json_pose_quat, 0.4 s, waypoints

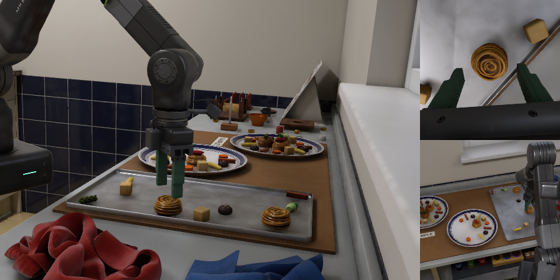R 569 115 67, 0 1 -100, 91 -42 0, 67. Base. Camera 1138 -518 356, -59 78 -22, 79 61 6
{"arm": {"position": [0.569, 0.115, 0.067], "rotation": [0.003, -0.843, -0.538, -0.003], "gripper": 0.067}, "base": [0.000, 0.000, 0.000]}

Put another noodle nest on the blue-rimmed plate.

{"arm": {"position": [0.569, 0.115, 0.045], "rotation": [-0.002, -0.843, -0.539, 0.000]}}
